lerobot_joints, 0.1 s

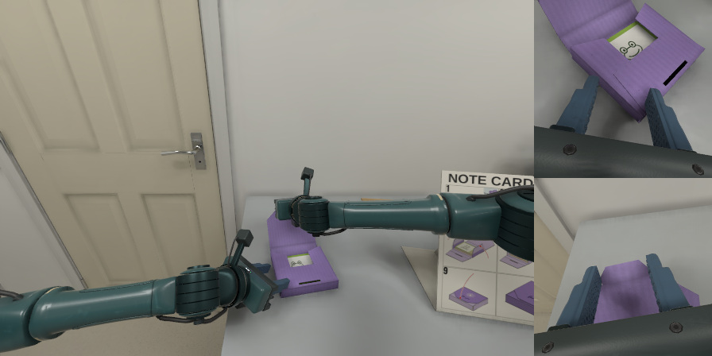R joints 92 32 -106 98 -157 57 90, 644 -100 111, 88 10 -46, 11 -99 0, 47. L joints 65 33 -86 119 -153 49 52, 455 -43 41, 54 -62 -57, -74 -67 2, 48. Torso joints 321. Base. Camera 120 -6 459, 89 -5 -45, -6 -100 0
{"right_j1.pos": 92.3, "right_j2.pos": 32.1, "right_j3.pos": -105.6, "right_j4.pos": 98.2, "right_j5.pos": -156.8, "right_j6.pos": 56.6, "right_j7.pos": 89.8, "right_grip.pos": 43, "left_j1.pos": 64.8, "left_j2.pos": 33.4, "left_j3.pos": -86.4, "left_j4.pos": 118.6, "left_j5.pos": -153.3, "left_j6.pos": 48.5, "left_j7.pos": 52.1, "left_grip.pos": 44, "t1.pos": 320.5, "forward.pos": 0.0, "left.pos": 0.0, "turn_left.pos": 0.0}

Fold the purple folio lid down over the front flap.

{"right_j1.pos": 94.0, "right_j2.pos": 34.2, "right_j3.pos": -106.2, "right_j4.pos": 104.7, "right_j5.pos": -161.0, "right_j6.pos": 61.1, "right_j7.pos": 93.6, "right_grip.pos": 37, "left_j1.pos": 65.3, "left_j2.pos": 33.2, "left_j3.pos": -86.7, "left_j4.pos": 118.5, "left_j5.pos": -152.6, "left_j6.pos": 49.2, "left_j7.pos": 51.8, "left_grip.pos": 44, "t1.pos": 316.7, "forward.pos": 0.1, "left.pos": 0.0, "turn_left.pos": 0.0}
